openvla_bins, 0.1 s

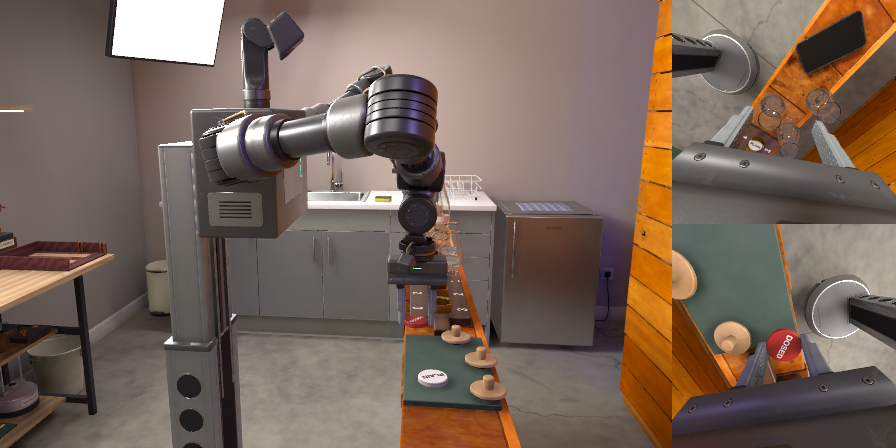R 156 182 1043, 2 98 19, -99 -1 14, 45. L 245 -73 1551, 1 98 19, 96 -7 28, 82. Base. Camera 1431, -1 -98 -19

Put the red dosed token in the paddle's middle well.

134 122 144 128 128 128 81 128 128 128 128 128 128 190 128 128 128
